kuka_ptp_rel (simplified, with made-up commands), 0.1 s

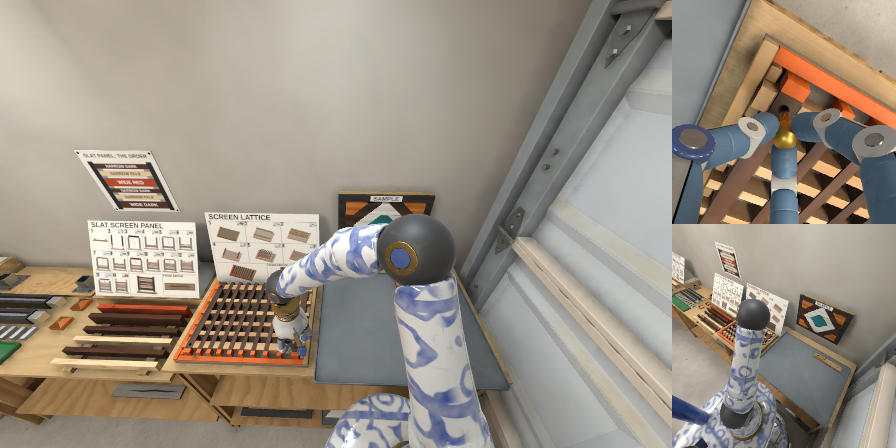R joints -10 31 43 116 -30 44 -19, 344 288 82, 0 0 -100, 0 100 0, 10, tips 0 -12 146, 11 7 146, -12 7 146. Torso joints 508. Base. Camera 27 155 747, 80 3 -60, 4 -100 0

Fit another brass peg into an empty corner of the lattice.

PTP_REL {A1 -0.44, A2 -0.19, A3 -0.36, A4 0.32, A5 -0.48, A6 -0.47, A7 0.61}
GRIP(0.0)
